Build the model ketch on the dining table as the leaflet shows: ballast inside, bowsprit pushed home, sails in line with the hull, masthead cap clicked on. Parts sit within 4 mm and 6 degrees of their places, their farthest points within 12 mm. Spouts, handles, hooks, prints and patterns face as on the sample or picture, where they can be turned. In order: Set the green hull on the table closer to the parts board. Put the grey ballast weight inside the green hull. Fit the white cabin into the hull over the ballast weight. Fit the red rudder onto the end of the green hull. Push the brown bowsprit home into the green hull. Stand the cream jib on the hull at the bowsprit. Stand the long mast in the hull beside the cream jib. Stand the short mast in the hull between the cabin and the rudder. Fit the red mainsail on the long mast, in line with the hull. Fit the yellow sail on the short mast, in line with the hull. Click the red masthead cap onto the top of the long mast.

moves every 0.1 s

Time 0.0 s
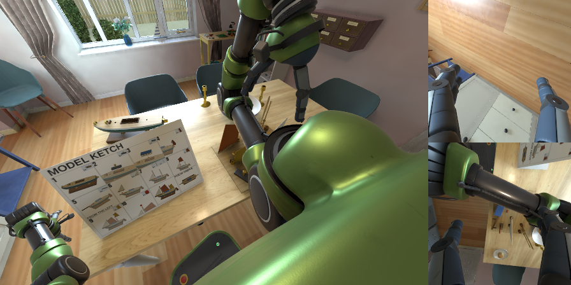C549 R532550321500600500436500577126t500425646i512574647m488574647e515574364 L308706283459588524554545429126t500575645i512426647m488426647e394636236 E460550

R501500499 L501499499t500499500i500501500m500501500
R501498496498499500500 L498496498501499501500t500491500i500509500m500509500
R501494490494499499500 L493492496502497503500t500488500i500512500m500512500
R502488482487498498500 L486486492503493505500t500489500i500511500m500511500
R502481475480498498500 L480480488505489507500t500489500i500511500m500511500
R501473469473498498500 L475475485506487508500t500489500i500511500m500511500
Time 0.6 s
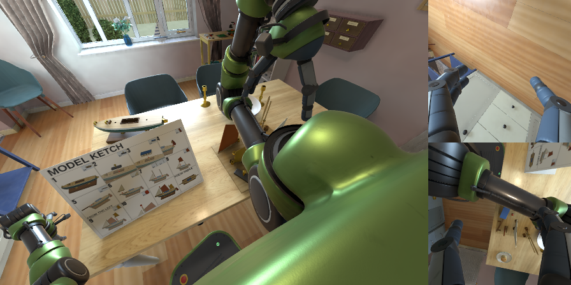C549 R532547317502599488435510575126t500425646i512574647m488574647e514574364 L304703281453585524556549434105t500562646i512439647m488439647e394637234 E460550

R500466465468498498500 L473472482507485510500t500489500i500511500m500511500
R498459465465498498500 L473471479507484510500t500489500i500511500m500511500
R496453467464499498500 L475471477508483510500t500489500i500511500m500511500
R494447472463500499500 L477471475508483510500t500489500i500511500m500511500
R492443476463501499500 L479472474508483510500t500489500i500511500m500511500
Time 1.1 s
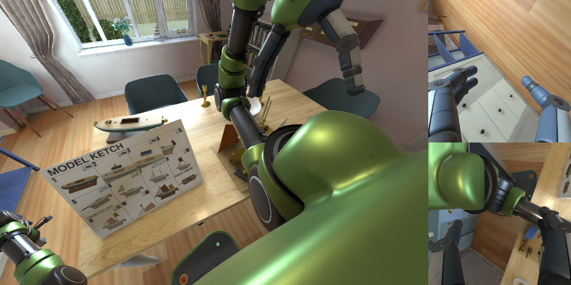C549 R531530302505583444434545561126t500425646i512574647m488574647e512575364 L293691273437575520562563453072t500545646i512456647m488456647e394639230 E460550

R489440482463502500500 L482473472508483510500t500489500i500512500m500512500
R487437487463503500500 L484474471508483509500t500488500i500512500m500512500
R484435494463504500500 L487475470508483509500t500488500i500512500m500512500
R482433500463505500500 L489476469508483508500t500487500i500513500m500513500
R480433507463506501500 L492478468508483508500t500494499i500505499m500505499
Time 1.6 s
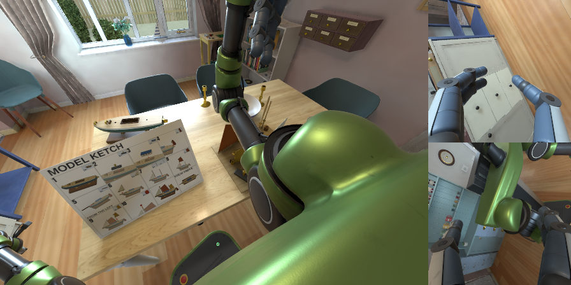C549 R525504297502545411436569533126t500425646i512574647m488574647e510576363 L286681261425565511561575476039t500528646i512472647m488472647e396642224 E460550

R479434513464507501500 L494478467508482508500t500483494i500513496m500513496
R477436519465508500500 L497481466509482507500t500495499i500504499m500504499
R476438524466509499500 L499482465509482507500t500486495i500511497m500511497
R474441529467509499500 L502484464509482507500t500505503i500497502m500497502
R473444534468510499500 L505486464509482507500i500497502m500497502
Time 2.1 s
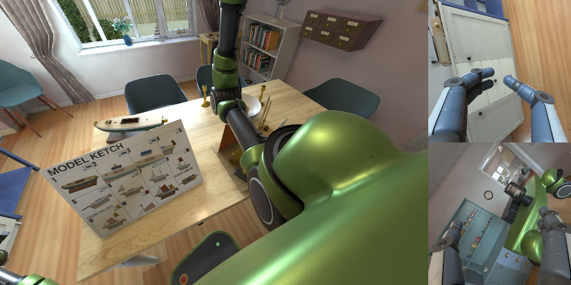C549 R515476304492498400438578503126t500425646i512574647m488574647e509577363 L285673247417556498556583501014t500515642i512483644m488483644e400646219 E460550

R472448539469510499500 L508488464509482506500
R471452542470511498500 L510490465509482505500
R471456546470512497500 L513493464509482505500
R471460549471512497500 L516495464509482504500
R470464553472512496500 L519498464509482504500
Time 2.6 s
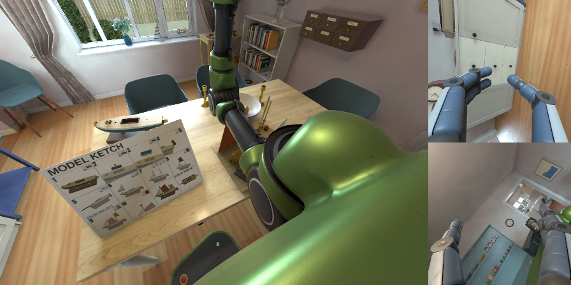C549 R503456322477458412439576480126t500425646i512574647m488574647e507578362 L289669232416551484547585525027t500522646i512479647m488479647e407651214 E460550

R470469555472512496500 L522499465510482503500
R469473557473512495500 L524502466510482503500
R470478559473513494500 L527504466510482502500
R470482560474513493500 L530507467510482502500
R470487562475513493500 L533508468510482501500
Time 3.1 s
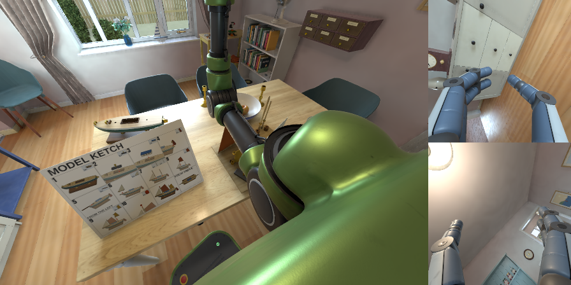C549 R489444347460432439439570462126t500425646i512574647m488574647e505580362 L299670218420552470535581547027t500522646i512479647m488479647e417656209 E460550

R470492563475513493500 L536510469510481500500
R471497563475513492500 L539512471510481500500
R475500553479511493500 L542515473510481499500
R483501538485508494500 L544517474510482498500
R487502531488507495500 L546518475509482498500
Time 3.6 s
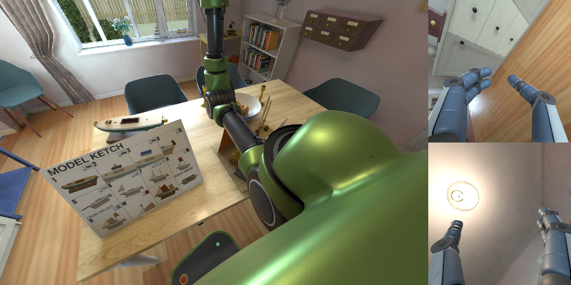C549 R478442371445422470438562452126t500425646i512574647m488574647e504580361 L315676206430557458520573565027t500522646i512479647m488479647e431659204 E460550

R486504532488507495500 L549519477509482497500
R482508541485508493500 L551520479509482496500
R478513550481510491500 L552521481509483496500
R476519557479511490500 L549520484508484496500
R475523559478512489500 L544518487507486496500
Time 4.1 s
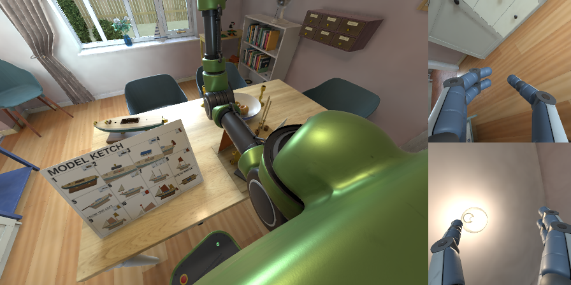C549 R470446389435424494438557446126t500425646i512574647m488574647e503581361 L335684197444566450506563577027t500522646i512479647m488479647e447661202 E460550

R476527559478512488500 L536514491506489496500
R476531558478511487500 L527510493504492497500
R478536555478511486500 L517506495503495498500
R479540553478511485500 L509503497
R481543550478510485500
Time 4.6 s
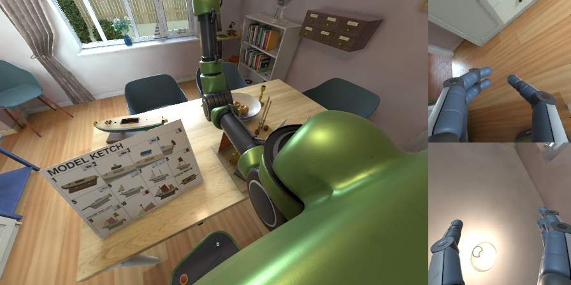C549 R460460414424440527439550439126t500425646i512574647m488574647e501582360 L346688195452571448499558581027t500522646i512479647m488479647e455661201 E460550

R482546548478510485500
R483550545478509484500
R485553542478509483500
R487556539478508483500
R489559535478508483500
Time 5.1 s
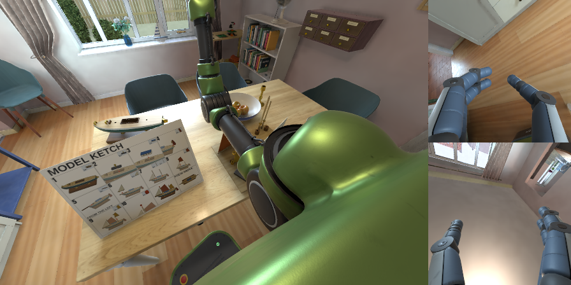C549 R453479433419467549441544433126t500425646i512574647m488574647e500583359 L346689195453572449499558581027t500522646i512479647m488479647e456661201 E460550

R490562531477508482500
R492564527477507481500
R494565523477506481500
R496567519477505481500
R498568514477505480500
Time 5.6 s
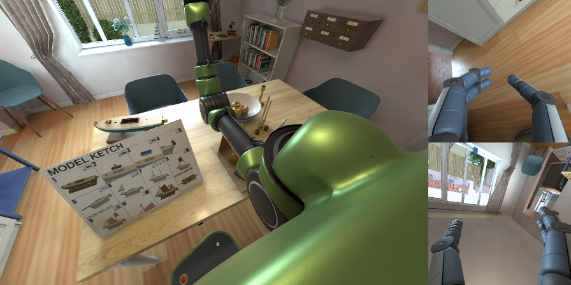C549 R449509446422510562444535425126t500425646i512574647m488574647e499584358 L346689195453572449499558581027t500522646i512479647m488479647e456661201 E460550

R499569509477504480500
R501569504476503480500
R504570500476503480500
R506569494475502479500
R508569489474501479500
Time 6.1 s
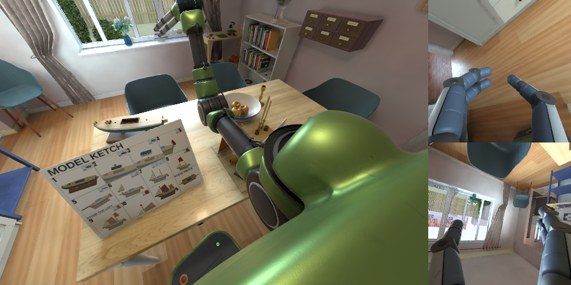C549 R450539449433550555449523417126t500425646i512574647m488574647e497586357 L346689195453572449499558581027t500522646i512479647m488479647e456661201 E460550

R509566483474500479500
R510562479474499480500
R511554477476499482500
R511545478479499485500
R509534480483499488500
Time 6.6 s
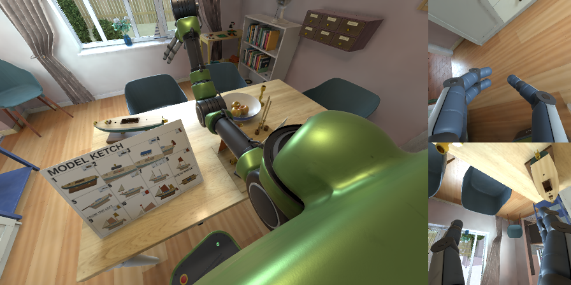C549 R454564441451581532454507412126t500425646i512574647m488574647e496586357 L346689195453572449499558581027t500522646i512479647m488479647e456661201 E460550

R507524484488499491500
R505514489492499494500
hold
hold
hold
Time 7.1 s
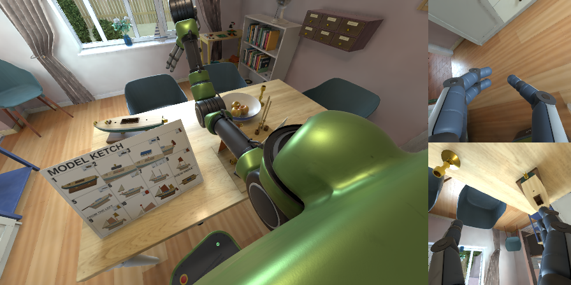C549 R456571436458588521455500411126t500425646i512574647m488574647e495586356 L346689195453572449499558581027t500522646i512479647m488479647e456661201 E460550

hold
hold
hold
hold
R501498498 L501500499
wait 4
R500498499 L500498499
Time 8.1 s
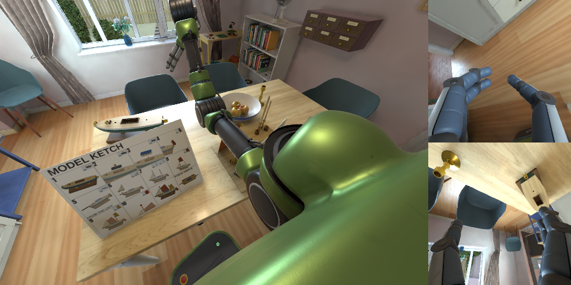C549 R456571436458588521455500411126t500425646i512574647m488574647e495586356 L346689195453572449499558581027t500522646i512479647m488479647e456661201 E460550

R500495499e499495500 L500495499e498496500
R500491499e499491500 L500491499e498492500
R501486499e500486500 L500486499e499486500
R501481499e500481500 L500482499e499481500
R501476499e500476500 L501477499e499476500
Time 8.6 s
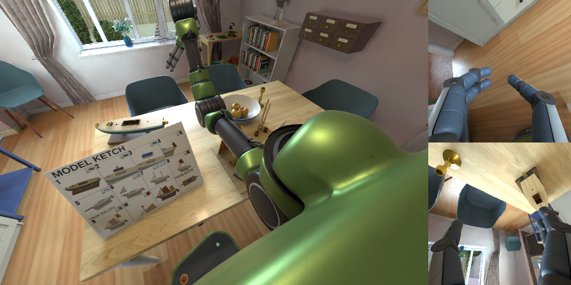C550 R459569439458588521455500411126t500425646i512574647m488574647e498585359 L349686197453572449499558581027t500522646i512479647m488479647e458660204 E460550

R501471499e499472500 L501472499e498474500
R501467499e499468501 L501467500e497473500
R501467498e499468501 L500467500e497473500
R500467498e499469500 L500468500e497473500
R500471498e499472500 L500473499e498473500
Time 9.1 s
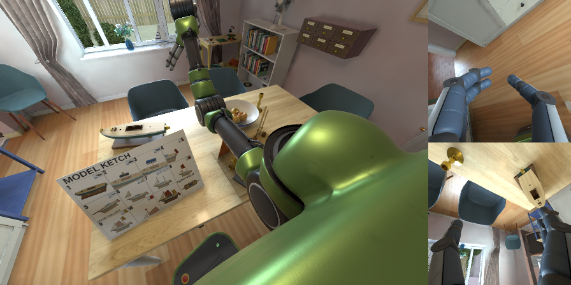C550 R462563438458588521455500411126t500425646i512574647m488574647e501580359 L352681196453572448499558581027t500522646i512479647m488479647e461656203 E460550

R500473499e499473500 L500474499e499473500
R501473499e500473500 L500473499e499473500
R501472499e500472500 L501472499e498473500
R501472499e500472500 L501472499e499473500
R501473499e500473500 L501474499e499473500
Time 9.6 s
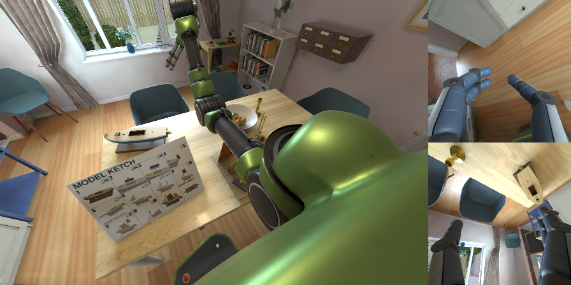C550 R457566435458588521455500411126t500425646i512574647m488574647e496582356 L348683193453572449499558581027t500522646i512479647m488479647e457658200 E460550

R501472499e499472500 L500473499e498473500
R501472499e499472500 L500473499e498473500
R500472499e499472500 L500473499e498473500
R500473498e499473500 L500474499e499473500
R500473498e499474500 L501474499e499473500
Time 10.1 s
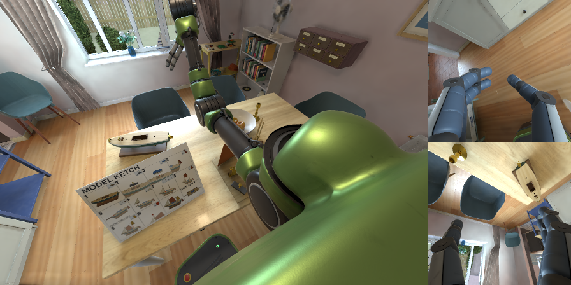C549 R464567441458588521455500411126t500425646i512574647m488574647e502583361 L353685200453572449500558581027t500522646i512479647m488479647e462660206 E460550

R501472498e499472500 L501472500e498473500
R501472499e500472500 L501472500e498473500
R501472499e500472500 L500473499e498473500
R501472499e500472500 L500473499e498473500
R501473499e499473500 L500473499e499473500
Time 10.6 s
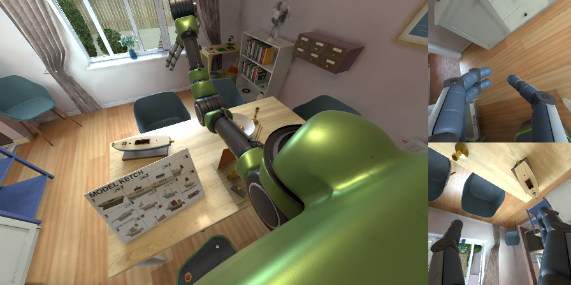C550 R458566438458588521455500411126t500425646i512574647m488574647e497583358 L348684197453572449500558581027t500522646i512479647m488479647e457659203 E460550

R501472498e499472500 L500472499e498473500
R501472498e499472500 L501472499e498473500
R501473498e499473500 L501474499e499473500
R500472499e499472500 L501473499e499473500
R500473499e499473500 L501474499e499473500
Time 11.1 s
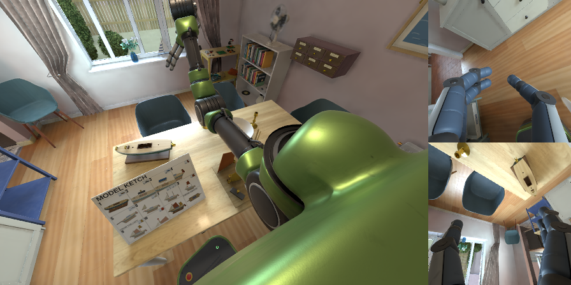C549 R458567437458588521455500411126t500425646i512574647m488574647e497583358 L348684196453572448499558581027t500522646i512479647m488479647e457659202 E460550

R500472499e499472500 L500473499e498473500
R501473498e499473500 L500474499e498473500
R501472498e500472500 L500473499e498473500
R501472498e500472500 L501473499e498473500
R501473499e500473500 L501473499e499473500
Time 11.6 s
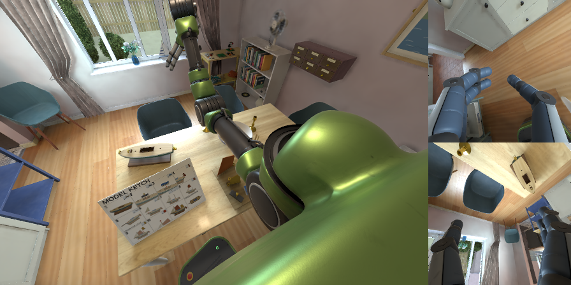C550 R458567439458588521455500411126t500425646i512574647m488574647e497584360 L349684198453572449499558581027t500522646i512479647m488479647e458659204 E460550

R501475499e500475499 L501476499e499473500
R501479499e500478499 L500480499e500474500
R501484499e500483499 L500485499e500480500
R501490499 L500490499e499487500
L501495499
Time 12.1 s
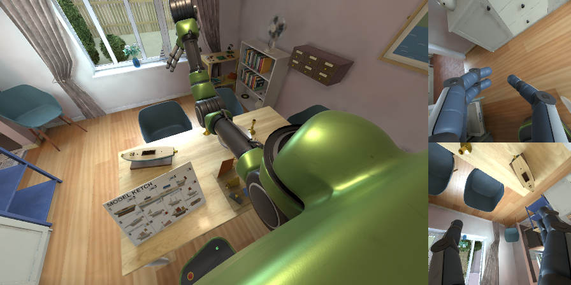C550 R457571439458588521455500411126t500425646i512574647m488574647e496587359 L348689197453572448499558581027t500522646i512479647m488479647e457661204 E460550

hold
R500498498
hold
hold
E507503
E529512
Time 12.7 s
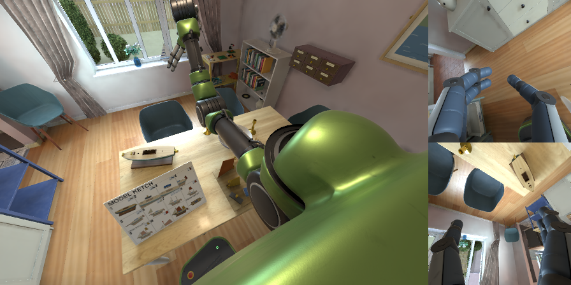C550 R458572439458588521455500411126t500425646i512574647m488574647e497587359 L348689198453572449499558581027t500522646i512479647m488479647e457661204 E461550

E562525
R501499499 E593539
E613547
E614547
E597540
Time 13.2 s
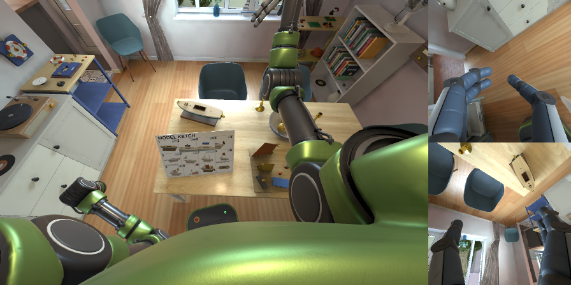C561 R557565441472588538419500441126t500425646i512574647m488574647e556580352 L350682275435572475536558573027t500522646i512479647m488479647e451654231 E490562

E564526
hold
hold
hold
hold
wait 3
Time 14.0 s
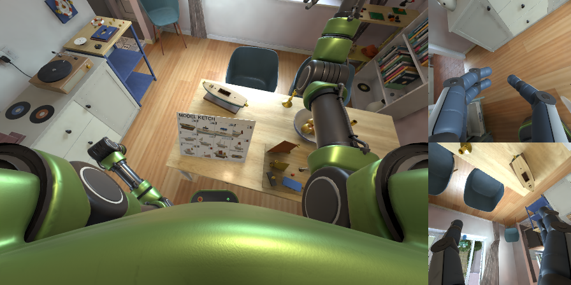C566 R602564423481588543408500460126t500425646i512574647m488574647e580579336 L362681307431572491552558563027t500522646i512479647m488479647e451654242 E500566

B503495505
B510485514
B519473525
B527463534
B532456540
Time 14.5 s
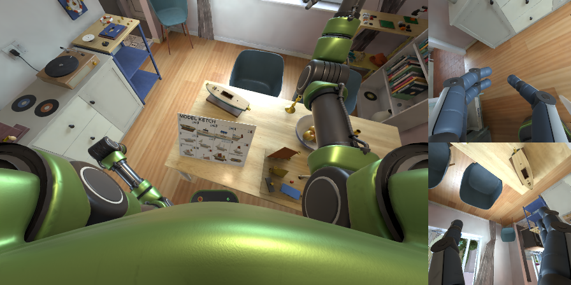C566 R606562428481588544408500460126t500425646i512574647m488574647e587579343 L368681312431572491552558563027t500522646i512479647m488479647e457653248 E500566

B534453543
B534453544
B532456541
B527463535
B519473526
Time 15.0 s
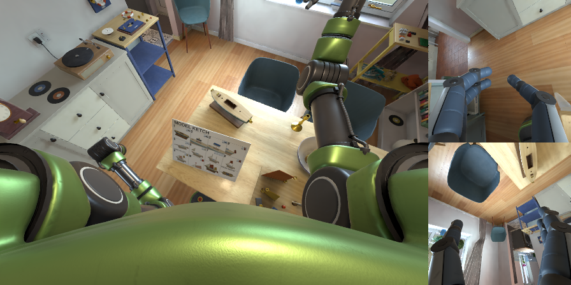C566 R598566425480588543409500459126t500425646i512574647m488574647e577581338 L360683306431571490550558564027t500522646i512479647m488479647e448655241 E500566

B511485515
hold
hold
hold
hold
